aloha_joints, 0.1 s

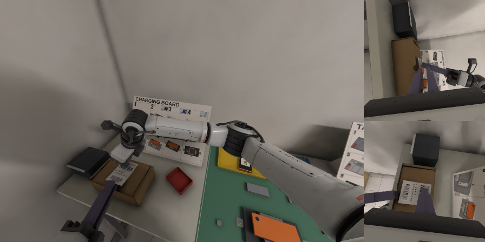R joints 73 8 -75 83 -116 76 18, 524 100 947, 25 35 -91, 81 -59 0, 0. L joints -34 9 -7 131 -133 13 46, 434 140 953, 94 -34 -5, 5 -1 100, 14. Torso joints 395. Base. Head -18 35. Camera 154 -27 1382, 78 -25 -57, -31 -95 0
[-0.586, 0.148, -0.126, 2.283, -2.316, 0.223, 0.807, 0.11, 1.279, 0.137, -1.312, 1.450, -2.016, 1.323, 0.311, 0.00, 0.395, 0.000, 0.000, 0.000, -0.312, 0.610]

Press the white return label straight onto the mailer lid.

[-0.639, 0.213, -0.109, 2.316, -2.270, 0.180, 0.810, 0.31, 1.290, 0.121, -1.313, 1.481, -2.021, 1.345, 0.356, 0.00, 0.395, 0.000, 0.000, 0.000, -0.311, 0.610]
